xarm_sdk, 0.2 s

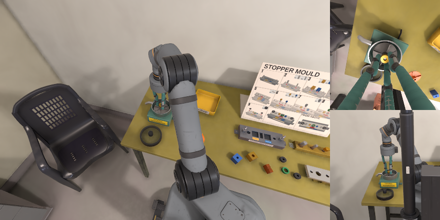R 502 362 947, 0 -1 -100, 92 -40 0, 27. Base. Camera 11 190 1585, 58 18 -80, 29 -96 0
arm.set_servo_cartesian([502.4, 362.1, 946.8, -179.9, 0.4, 66.4])
arm.set_gripper_position(181)
base.move(0.0, 0.0, 0.0)

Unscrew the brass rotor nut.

arm.set_servo_cartesian([502.3, 361.9, 946.8, -179.9, 0.4, 90.4])
arm.set_gripper_position(2)
